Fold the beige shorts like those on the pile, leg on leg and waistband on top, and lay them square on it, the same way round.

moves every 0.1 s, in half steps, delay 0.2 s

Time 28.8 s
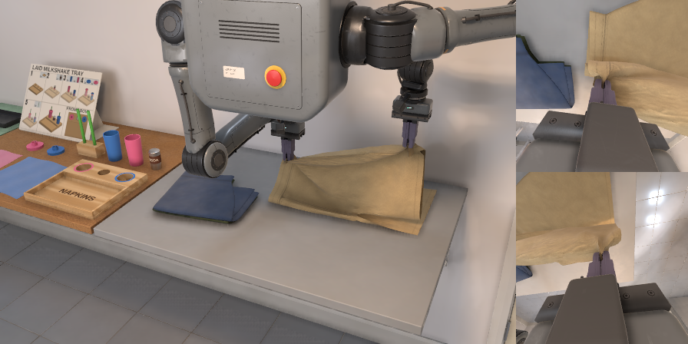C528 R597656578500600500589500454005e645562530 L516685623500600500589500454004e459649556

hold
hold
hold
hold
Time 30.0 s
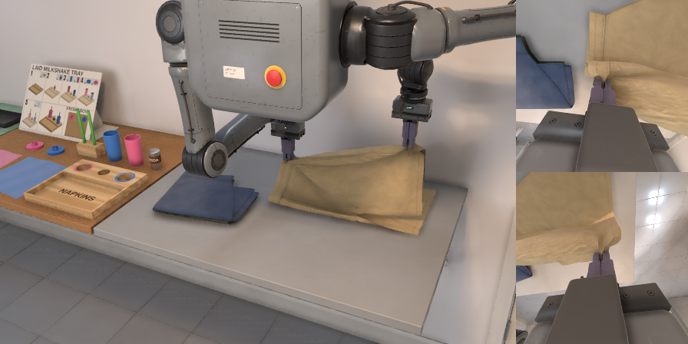C528 R597656578500600500589500454005e645562530 L516685623500600500589500454004e459649556

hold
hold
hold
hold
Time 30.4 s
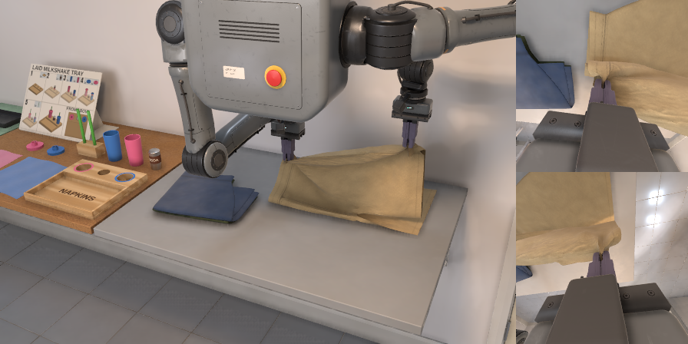C528 R597656578500600500589500454005e645562530 L516685623500600500589500454004e459649556

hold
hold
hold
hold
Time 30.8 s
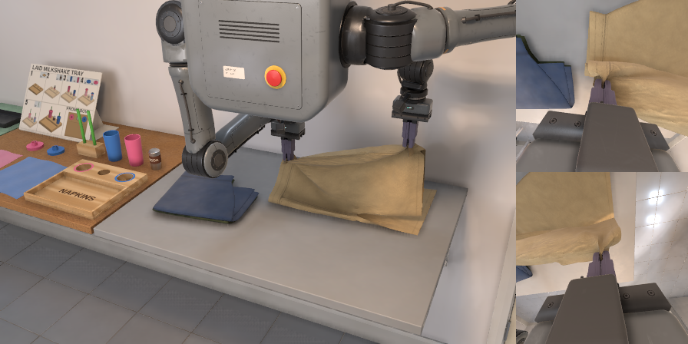C528 R597656578500600500589500454005e645562530 L516685623500600500589500454004e459649556

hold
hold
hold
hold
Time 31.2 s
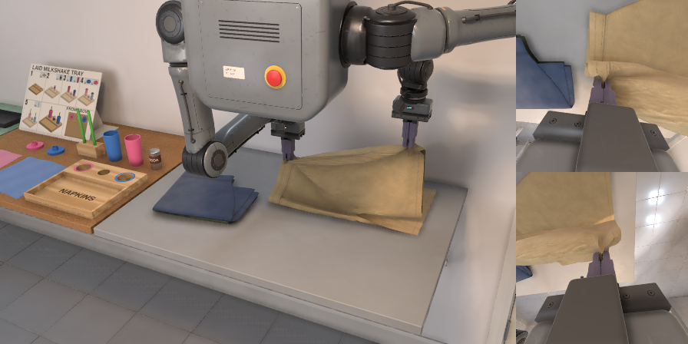C528 R597656578500600500589500454005e645562530 L516685623500600500589500454004e459649556

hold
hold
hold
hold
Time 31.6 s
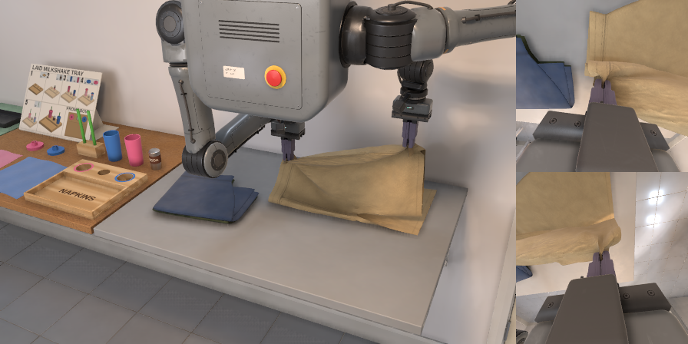C528 R597656578500600500589500454005e645562530 L516685623500600500589500454004e459649556

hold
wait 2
R499500494498500501500 L497500495
R495500489497500502500 L495500489
R493500485496500500500 L492500484498500501500
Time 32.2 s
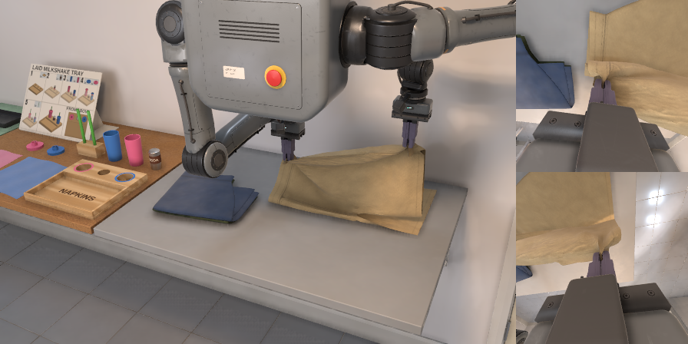C528 R597656578500600500589500454005e645562530 L516685623500600500589500454004e459649556

R492500484494500501500e499490506 L489500483
R490500480495500503500e500484500 L490500480498500501500
R489500479495500503500e498488501 L488500477
R488500477493500504500e498492501 L487502475497500502500
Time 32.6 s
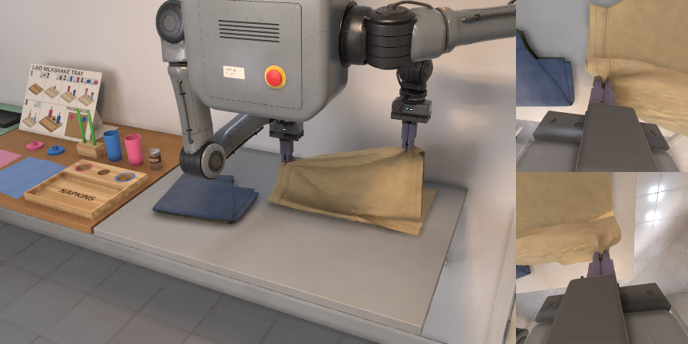C528 R595656575499600497589500454005e645561530 L514685620500600499589500454004e457648554

R487500475493500504500e499498498 L487500475
R488500474492500503500 L487500472497500502500
R487500472490500504500 L485500472
R487500475492500505500 L485502472497500502500
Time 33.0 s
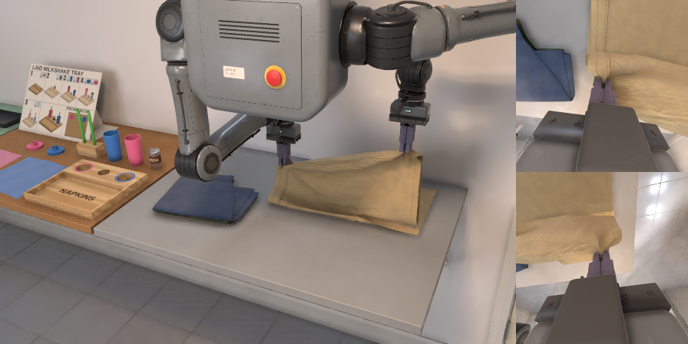C528 R593656570496600492589500454005e645559530 L512685614499600498589500454004e455648549

R487502475493500504500 L485500472
R487502472492500503500 L487500472498502501500
R486500474492500503500 L487500475497502502500
R488500477493500504500 L487500475
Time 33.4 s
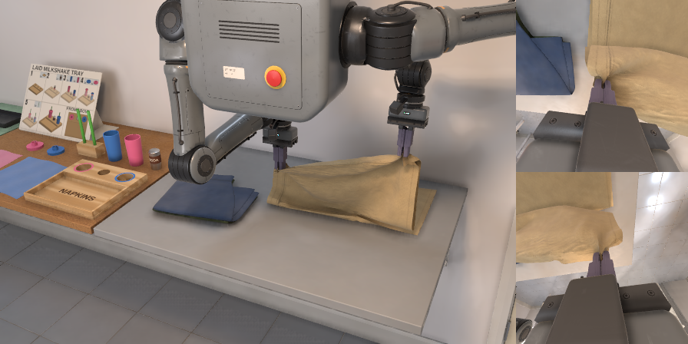C528 R589657563492599485589500454005e645561529 L508685607498600495589500454004e451646543

R491500478493500504500 L488500477498500501500
R490500480494500501500 L489502479498500501500
R492500484494500501500 L491500482498500501500
R493500485495500503500 L492500484498500501500
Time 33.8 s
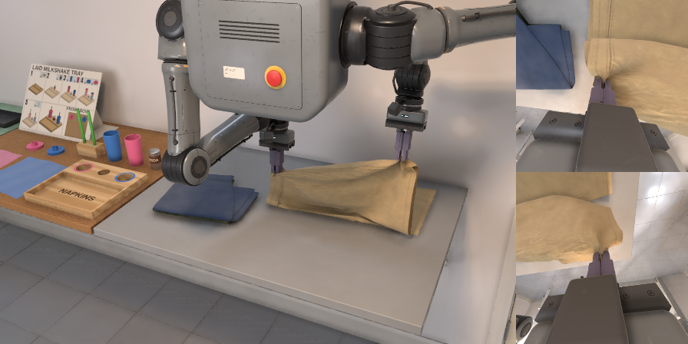C528 R587657558490597480589500454005e645562529 L505685602496600494589500454004e448645540

R494500487 L494500487498500501500
R496500493498500501500 L496500493
R499500498
hold
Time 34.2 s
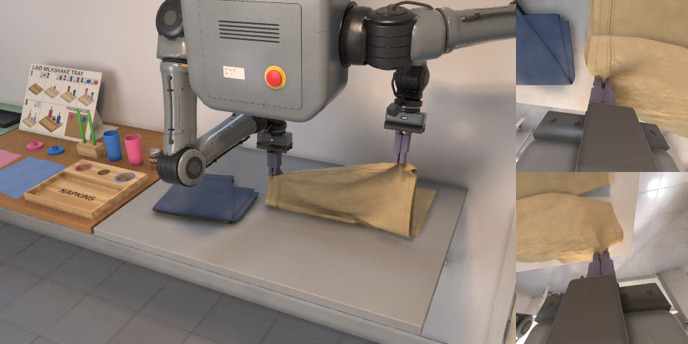C528 R585657555488597477589500454005e646562528 L504685599496600492589500454004e446644538

hold
hold
hold
hold
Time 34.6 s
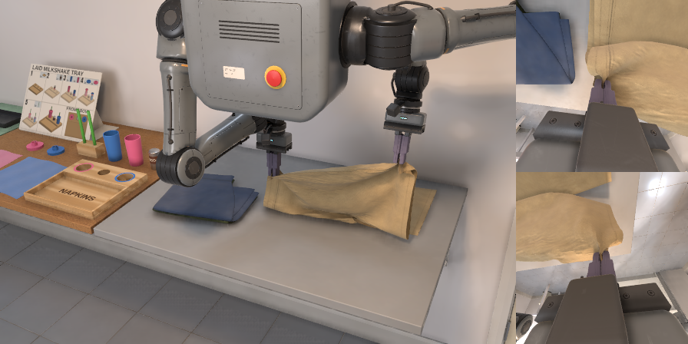C528 R585657555488597477589500454005e646562529 L504685598496600492589500454004e446644538

hold
hold
hold
hold
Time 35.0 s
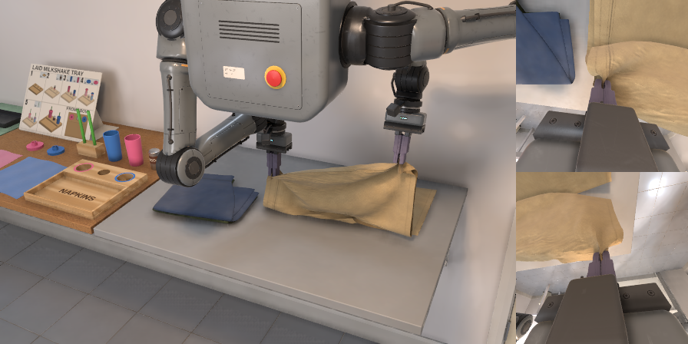C528 R585657555488597477589500454005e646562529 L504685598496600492589500454004e446644538

hold
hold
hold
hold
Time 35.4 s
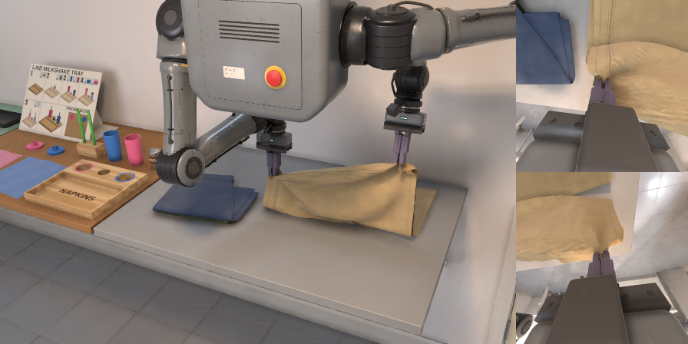C528 R585657555488597477589500454005e646562529 L504685598496600492589500454004e446644538

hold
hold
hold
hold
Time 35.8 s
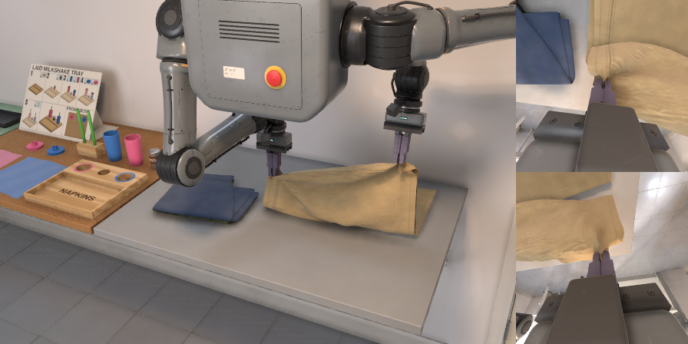C528 R585657555488597477589500454005e646562529 L504685598496600492589500454004e446644538

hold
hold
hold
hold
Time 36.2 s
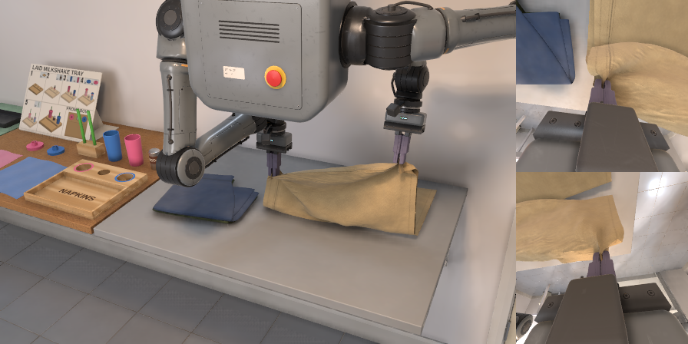C528 R585657555488597477589500454005e646562529 L504685598496600492589500454004e446644538

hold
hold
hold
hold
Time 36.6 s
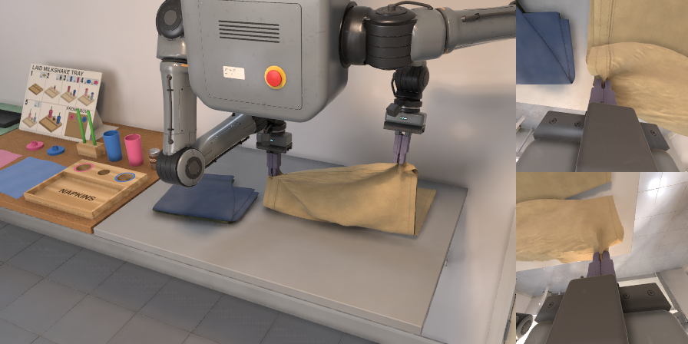C528 R585657555488597477589500454005e646562529 L504685598496600492589500454004e446644538

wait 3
R500494500 L500496500502500499500
R500490500498500501500 L500490500
R500486500e500484500 L500486500503500498500
R503482501498500501500e497474502 L501482502505500497500
R500480500496500500500e500474504 L500480500505500497500
